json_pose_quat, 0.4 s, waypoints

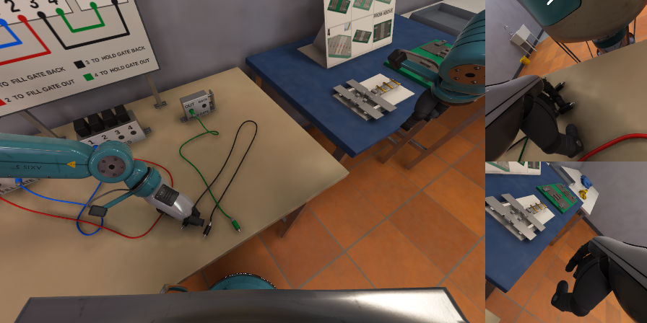R 454 -382 179, 0 0 -100, 50 -87 0, 10, tips 17 29 106, 18 65 107, 6 44 74. L 313 142 -4, 0 0 -100, 34 94 0, 22, tips 17 -21 106, 17 -72 107, 6 -44 74. Base. Head -1 56. Camera 153 -2 493, 56 -1 -83, -2 -100 0
{"right": {"position": [0.454, -0.382, 0.179], "rotation": [0.000, 0.966, 0.258, 0.000], "gripper": 0.010, "thumb": [0.017, 0.029, 0.106], "index": [0.018, 0.065, 0.107], "middle": [0.006, 0.044, 0.074]}, "left": {"position": [0.313, 0.142, -0.004], "rotation": [0.002, -0.174, -0.985, 0.002], "gripper": 0.022, "thumb": [0.017, -0.021, 0.106], "index": [0.017, -0.072, 0.107], "middle": [0.006, -0.044, 0.074]}, "base": [0.000, 0.000, 0.000], "head": [-0.021, 0.978]}

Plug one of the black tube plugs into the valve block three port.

{"right": {"position": [0.455, -0.382, 0.180], "gripper": 0.011, "thumb": [0.017, 0.028, 0.106]}, "left": {"position": [0.313, 0.143, -0.007], "rotation": [0.003, -0.175, -0.985, 0.001], "gripper": 0.015, "thumb": [0.018, -0.026, 0.106], "index": [0.018, -0.065, 0.108], "middle": [0.006, -0.044, 0.075]}, "head": [-0.018, 0.976]}
